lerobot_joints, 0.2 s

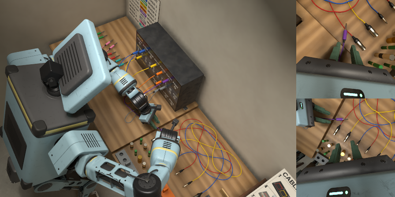R joints -23 119 31 118 101 -43 -1, 474 -306 176, 26 27 -93, 70 -71 -1, 30. L joints 99 1 -102 77 62 -45 31, 522 -153 43, 29 -46 -84, -84 -54 0, 30. Torso joints 438. Base. Camera 10 -743 1519, 32 43 -84, 84 -53 5
{"right_j1.pos": -23.0, "right_j2.pos": 119.2, "right_j3.pos": 30.8, "right_j4.pos": 117.7, "right_j5.pos": 101.4, "right_j6.pos": -42.5, "right_j7.pos": -1.4, "right_grip.pos": 27, "left_j1.pos": 98.8, "left_j2.pos": 0.7, "left_j3.pos": -102.4, "left_j4.pos": 76.6, "left_j5.pos": 62.0, "left_j6.pos": -44.8, "left_j7.pos": 30.5, "left_grip.pos": 27, "t1.pos": 437.8, "forward.pos": 0.0, "left.pos": 0.0, "turn_left.pos": 0.0}

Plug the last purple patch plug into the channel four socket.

{"right_j1.pos": -22.8, "right_j2.pos": 119.2, "right_j3.pos": 30.8, "right_j4.pos": 117.8, "right_j5.pos": 101.4, "right_j6.pos": -42.6, "right_j7.pos": -1.4, "right_grip.pos": 27, "left_j1.pos": 98.9, "left_j2.pos": -1.2, "left_j3.pos": -103.4, "left_j4.pos": 75.2, "left_j5.pos": 59.0, "left_j6.pos": -43.9, "left_j7.pos": 35.4, "left_grip.pos": 27, "t1.pos": 437.3, "forward.pos": 0.0, "left.pos": 0.1, "turn_left.pos": 0.0}
